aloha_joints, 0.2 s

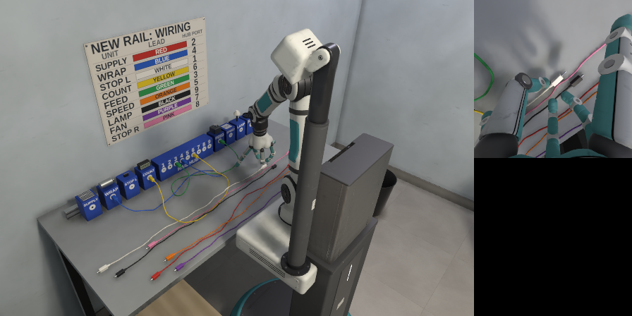R joints 27 7 128 -12 42 168, 415 -219 54, 0 -15 -99, -99 11 -2, 30, tips 0 -23 147, 112 -37 130, 13 19 147, -14 18 146, -113 -37 129. Torso joints 543. Base. Camera -408 812 969, 57 -60 -57, -72 -69 1
[0.473, 0.116, 2.226, -0.201, 0.734, 2.931, 0.19, 0.000, -0.023, 0.147, 0.112, -0.037, 0.130, 0.013, 0.019, 0.147, -0.014, 0.018, 0.146, -0.113, -0.037, 0.129, 0.543, 0.000, 0.000, 0.000]

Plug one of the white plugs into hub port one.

[0.445, 0.119, 2.253, -0.211, 0.709, 2.970, 0.18, 0.000, -0.022, 0.147, 0.113, -0.036, 0.129, 0.013, 0.018, 0.147, -0.013, 0.018, 0.146, -0.113, -0.036, 0.129, 0.543, 0.000, 0.000, 0.000]
